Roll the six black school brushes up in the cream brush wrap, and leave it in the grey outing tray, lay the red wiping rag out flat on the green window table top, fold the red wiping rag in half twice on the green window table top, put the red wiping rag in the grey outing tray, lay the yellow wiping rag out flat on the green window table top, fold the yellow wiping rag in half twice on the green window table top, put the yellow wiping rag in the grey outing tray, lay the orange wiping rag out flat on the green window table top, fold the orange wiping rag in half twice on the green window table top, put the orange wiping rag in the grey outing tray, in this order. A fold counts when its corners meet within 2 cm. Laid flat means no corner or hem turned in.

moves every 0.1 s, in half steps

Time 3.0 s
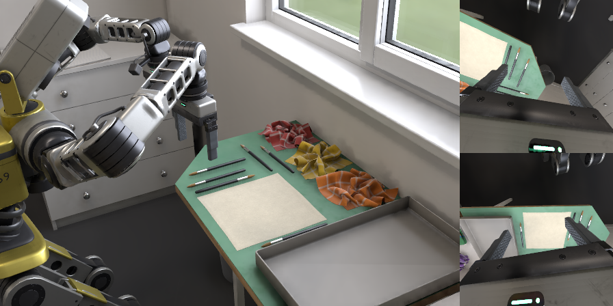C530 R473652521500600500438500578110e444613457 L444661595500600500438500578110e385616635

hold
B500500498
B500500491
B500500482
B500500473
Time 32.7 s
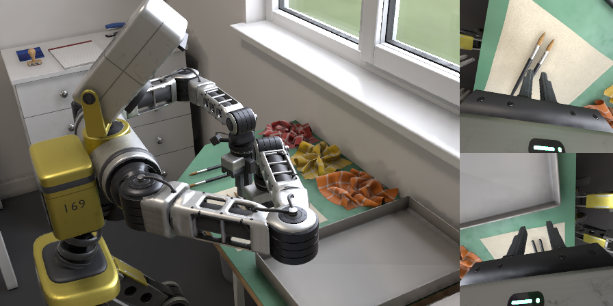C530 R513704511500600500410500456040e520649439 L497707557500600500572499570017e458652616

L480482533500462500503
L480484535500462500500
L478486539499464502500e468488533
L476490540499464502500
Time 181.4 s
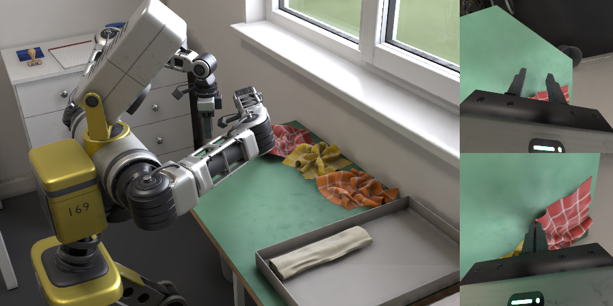C530 R509708616515593534473471592002e505647526 L472694617500600500499500600041e403627636

R495500502 L505500498500502500500 B500500495
R494502504500498500500 L503502499 B500500494
R494500506 L503500499 B500500493
R491498508500498500500 L503498497 B500500492
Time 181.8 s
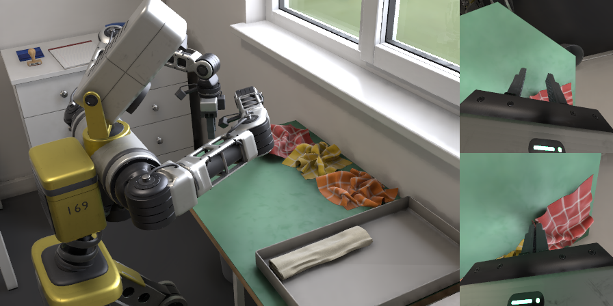C530 R510707615515593534473471592002e504647525 L474694616500600500502500600041e407626636

R490500509502498501500 L503500497 B500500492
R490500509502496501500 L503500499 B500500492
R490500511500496500500 B500500492
R488500511 B500500492
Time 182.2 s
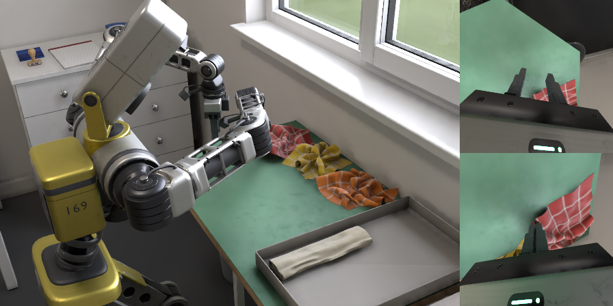C530 R510707615515593534473470592002e503648524 L477694614500600500504500600041e410626636

R488500511500498500500 L500500500 B500500492
R490500509500496500500 B500500493
R489500509 L500500500 B500500494
R486500510501498498500 L497500501 B500500495
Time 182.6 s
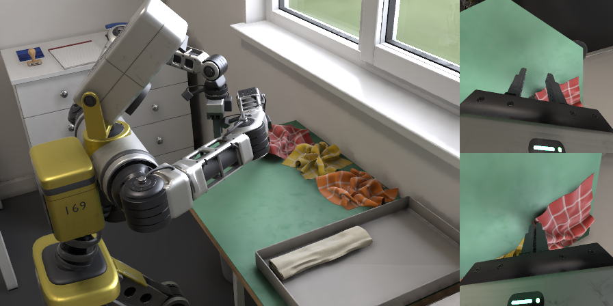C530 R511708615514593535473470591002e502648524 L479694613500600500507500600040e412626637

R486498510 B500500496
R489500509499500497500 L499500502
R489500507 L499500502
R490500505 L499500502
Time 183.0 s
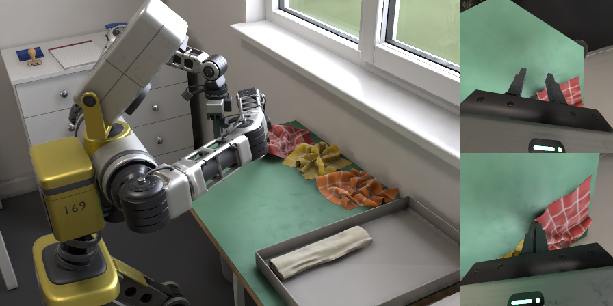C530 R510708616513592536472469591002e501649524 L479694613500600500508500600040e412626637

L499500502500496500500
R492498504
hold
hold
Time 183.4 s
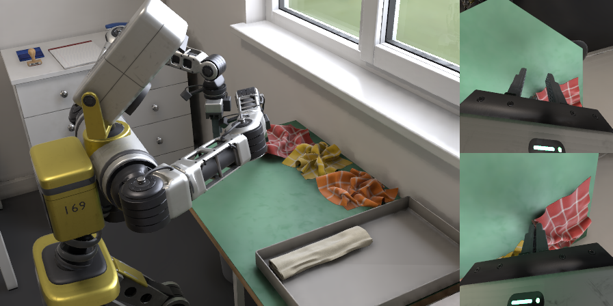C530 R510708616514592536472469591002e500649525 L478694613500600499507501600040e411627637

hold
L495500513
L485500531
R496500501499500497500 L479502550502496501500
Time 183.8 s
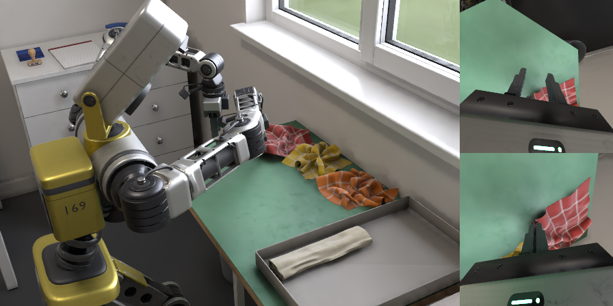C530 R509707616515593535473470591002e499649525 L477694617501600499506500600041e409628638

L478504558501492503500
L485506569502484501500
L493512576500476500500e480526508
L510520575500472500500
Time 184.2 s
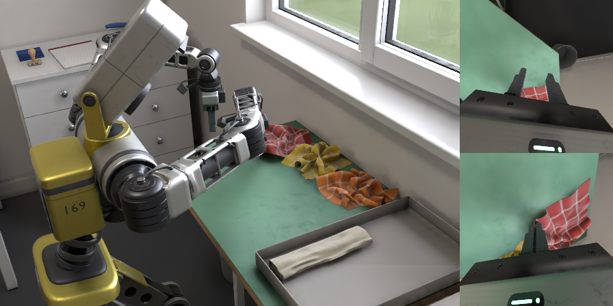C530 R509707616515593535472470591002e500649525 L474696632500600500493500600041e403632640

L531528572502472501500
L545536560502474501500
L549540548500474500500
L549542536500472500500
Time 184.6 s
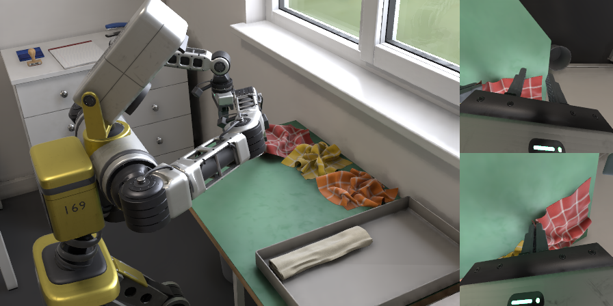C530 R509708616515593535472470591002e500649525 L483703644499600500473500596041e411635640

L548542527503472499500
L540538518503472499500
L530530512503474499500
L517516506500484500500
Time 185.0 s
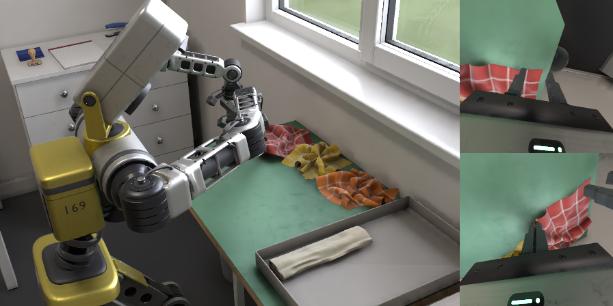C530 R509708616515593535472470591002e500649525 L490711648499600501455499589041e421638638

hold
hold
L500500500
L502502501
L507504498
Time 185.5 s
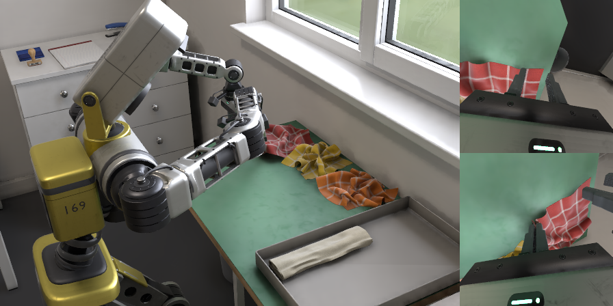C530 R509708616515593535472470591002e500649525 L491711648499600500454499589041e422638638

L514506496
L516514497e519502494
L514522496e519504494
L509522499e512504496
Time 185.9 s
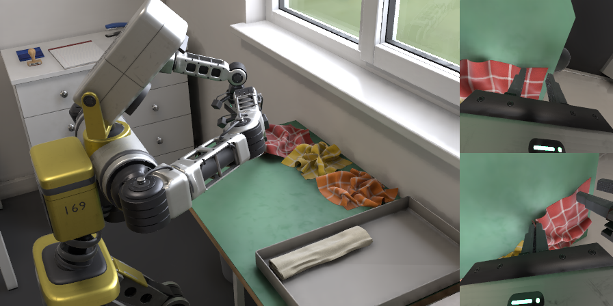C530 R509708616515593535472470591002e500649525 L494714647499600500454499589041e426639637

L504520499
L502516501
L500512500501502498500
L500508500
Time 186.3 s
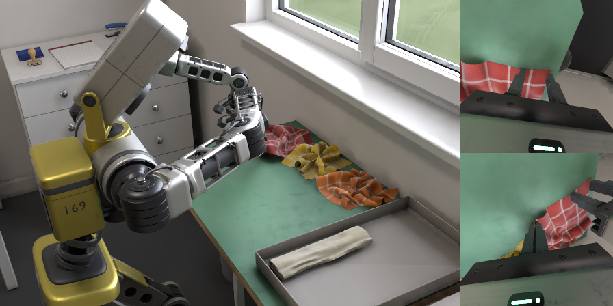C530 R509708616515593535472470591002e500649525 L494717647500600501455499589041e427640637

L500508500500500500500
hold
L500504500500500500497
L500504500500500500492
hold
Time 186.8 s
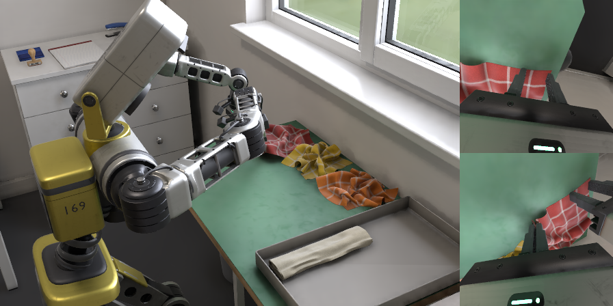C530 R509707616515593535472470591002e500649525 L495718647500600501455500589041e427641637

hold
hold
hold
hold
L498504499500500500495
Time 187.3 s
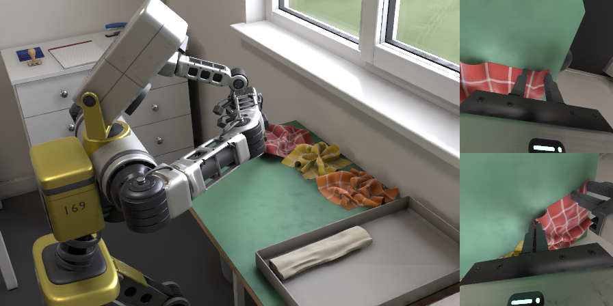C530 R509707616515593535472470591002e500649525 L495718647500600501455500589028e427641637

hold
hold
L499504502499500502495
hold
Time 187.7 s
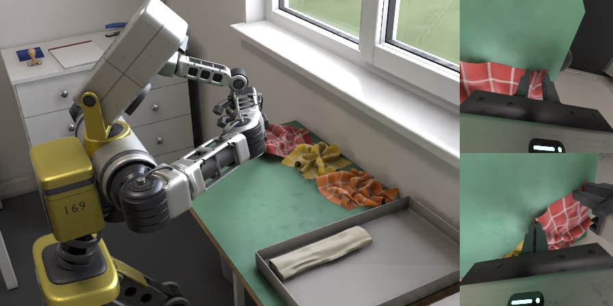C530 R509707616515593535472470591002e500649525 L495718647500600500455500589023e427641637

hold
L498504499
L498504499502500501494
hold
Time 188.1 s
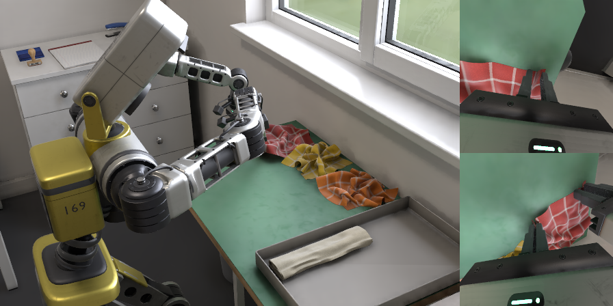C530 R509707616515593535472470591002e500649525 L495718647500600501455499589017e427641637

hold
hold
L497504501499500502494
hold
hold
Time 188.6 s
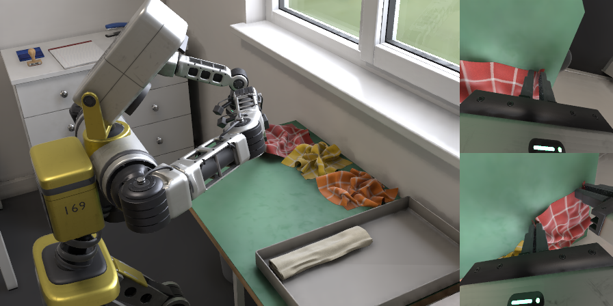C530 R509707616515593535472470591002e500649525 L495718647500600501455499589012e427641637

L500504500500500500500
L500504500500500500494
L498504499500500500494
hold
hold
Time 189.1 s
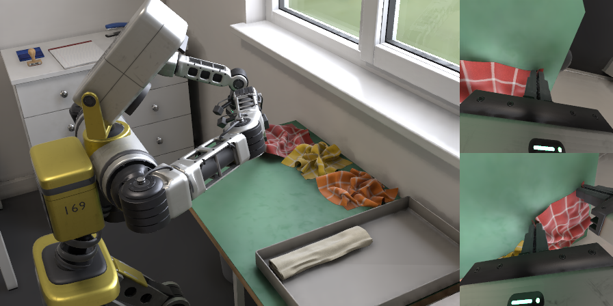C530 R509707616515593535472470591002e500649525 L495718647500600501455499589003e427641637

hold
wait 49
R492486491498498499500 L492482497
R486474480496496499500 L486460493
R483468475496494499500 L481446487
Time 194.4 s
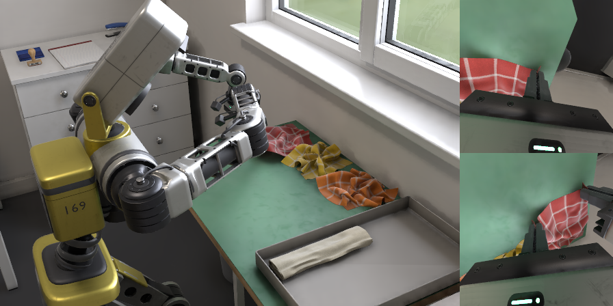C530 R507704613515593534470472591002e501646524 L493713646500600501455499589003e424639637

R481470476496494501500 L480448485
R481470476496494501500 L478450484
R479470476496494501500 L477452481e472474501
R479470476496494501500 L475452479
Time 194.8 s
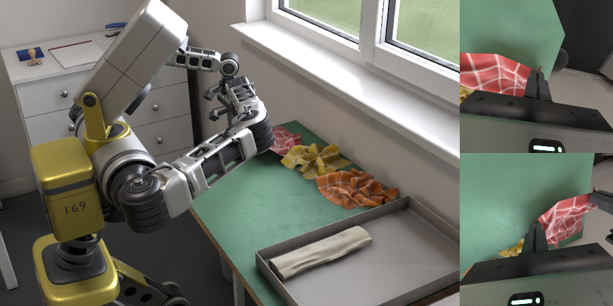C530 R503698608513594531466474591002e504642520 L488702642500600501455499589003e418634638

R479472476496494499500 L475454479
R479472476496494499500 L474456478
R479472476496496501500 L472458476
R479472476496494501500e505472487 L471460473
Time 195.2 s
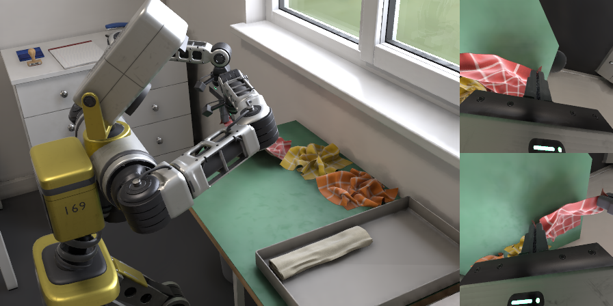C530 R498691603512595529463477590002e506637517 L482693637500600501455499589003e411631638

R479472476496494499500 L472460476
R486472480 L479464480
R490472486 L488468485
R492470487 L492468487
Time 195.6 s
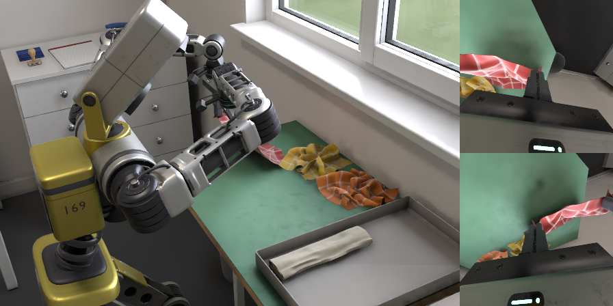C530 R495685599513595528461478589002e507632514 L478685634500600501455499589003e407629638

R493464485 L494464485
R496458482497500501500 L496460482
R497456478 L497456478e501478492
R501452473495498502500 L500454475e506474489
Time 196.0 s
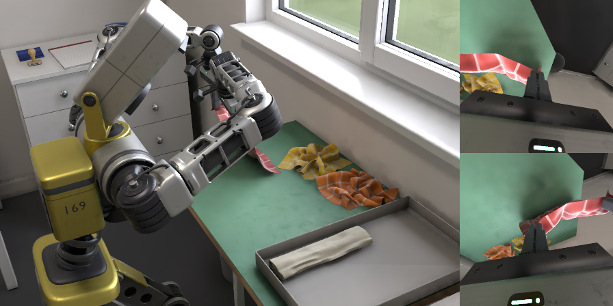C530 R494676595512595527461479590002e508628511 L478676629500600501455499589003e406626637

R504450470493498502500 L504450470
R511448468492498504500 L512448466
R517450463492498504500 L515448463
R523452457490498503500 L522450459
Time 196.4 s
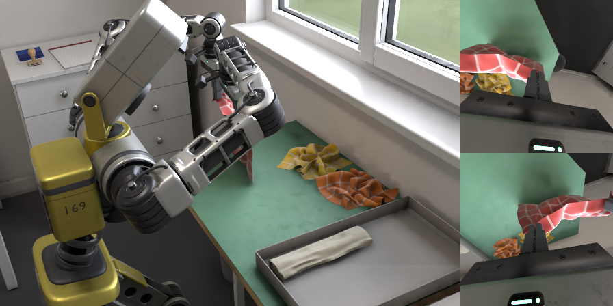C530 R497665587509597522460483590002e509623507 L480665622500600501455499589003e409620635

R528454455490498503500e507476468 L530454455
R535456453490498503500 L535458453
R540460452492498504500 L540462452
R544466452492498504500 L544468452e549468468
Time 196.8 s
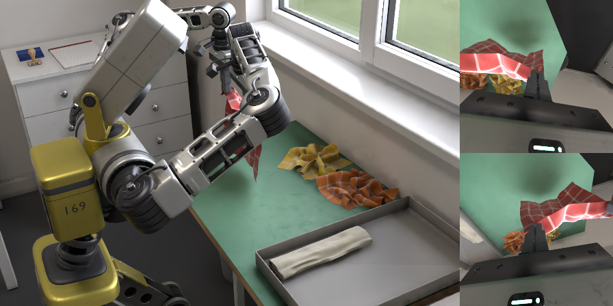C530 R505656577506598517459487590002e511619500 L488656612500600501455499589003e418614630

R548472451490498503500 L548472451e550470464
R548476451490498503500 L550476452e553476463
R550480454492498504500 L550480454
R551484456492498504500 L551484456
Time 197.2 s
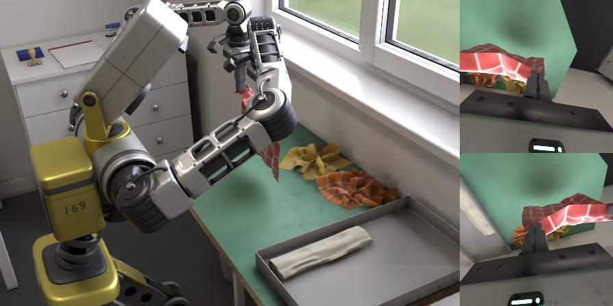C530 R515651567504599511458492590002e514618493 L499651602500600501455499589003e429609622

R551488456490498503500 L550490458
R548492459491498501500 L550494460
R547494461491498501500 L546494463
R544496464490498503500 L544496464
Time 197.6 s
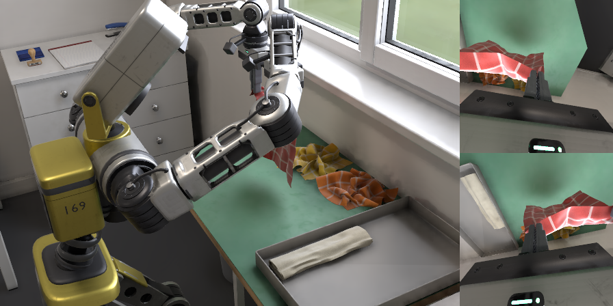C530 R526650559502600505456497590002e515619489 L509650594499600501455499589003e440608614

R543498468490500503500e501496490 L541498467e538498462
R538500471493500502500e498490489 L538502471e534498463
R534500474496498501500e496486488 L534502476
R531502479e500492487 L531502479
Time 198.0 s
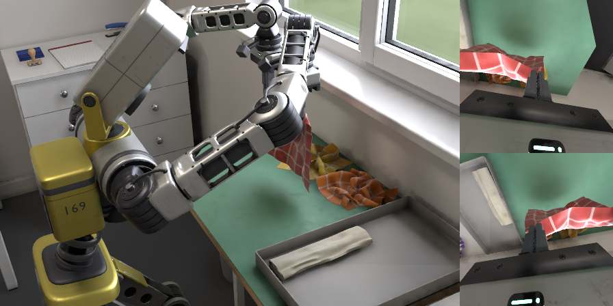C530 R534650553500600500455500590002e515617487 L517650588499600501455499589003e448608607

R525502481 L525502483
R515502488 L514502490
L505500498
hold
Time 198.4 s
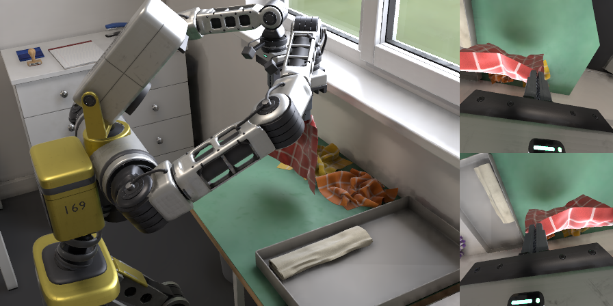C530 R536650551500600500455500590002e516617485 L519650586500600501455499589003e451609604

L500500500
hold
hold
hold
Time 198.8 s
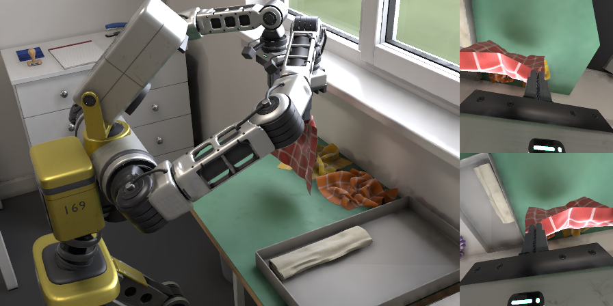C530 R536650551500600500456500590002e516617485 L519650586500600501455499589003e451609604

hold
hold
hold
hold
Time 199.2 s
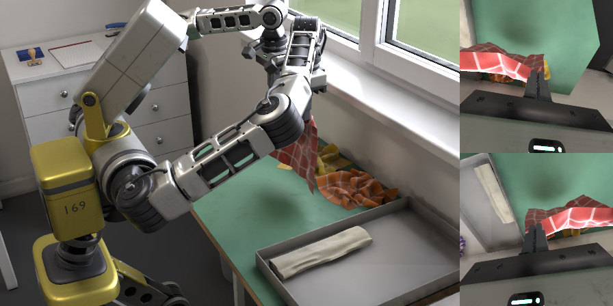C530 R536650551500600500455500590002e516617485 L519650586500600501455499589003e451609604

hold
hold
hold
hold
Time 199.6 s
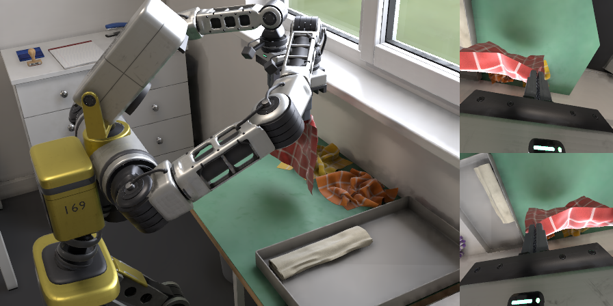C530 R536650551500600500455500590002e516617485 L519650586500600501455499589003e451609604

hold
hold
hold
R513504505 L511504506
R526508511 L523508512
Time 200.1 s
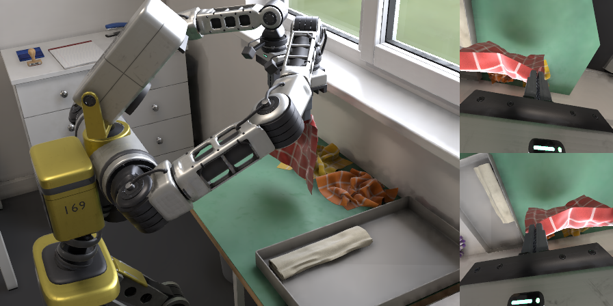C530 R537650551500600500455500590002e516618486 L520650586500600501455499589003e452609603

R531512515 L528512516
R530516512 L526516517
R524520510 L523520514
R523526508 L519526513
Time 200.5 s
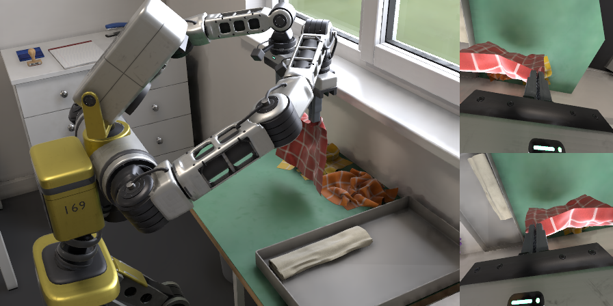C530 R543653554500600500455500590002e516620491 L526654590500600500455499589003e456613601

R516530508 L512530508
R509532505 L507532504
R500532500 L502532501
R497532497 L496532499498500499500
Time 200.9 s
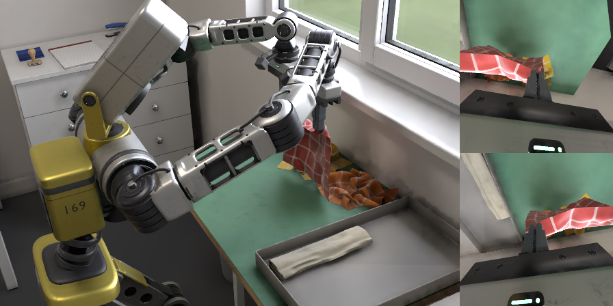C530 R545660555500600500455500590002e517623491 L527660591500600501455499589003e457616602

R493534496 L492532497
R489534494 L489532496e488500517
R482530490499500502500e508504477 L482530492
R475526487 L475524487
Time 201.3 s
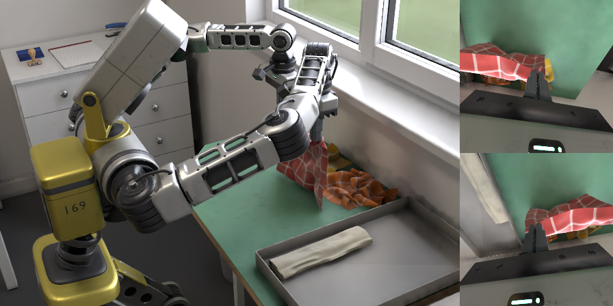C530 R543667553500600500455500590002e519626487 L525667590500600500455500589003e455617606

R471524486 L471524486
R471526486 L471526486
R473528487 L473528487
R473528487 L473528487
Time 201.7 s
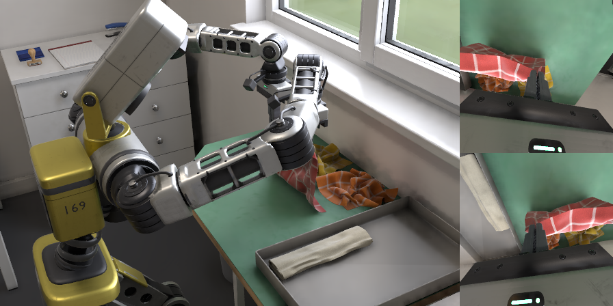C530 R537673550500600500456500590002e521628481 L519673587500600500455500589003e451617611

R473526487 L473526487
R473526487 L473526487
R473528487 L473528487
R473528487 L473528487e488498511
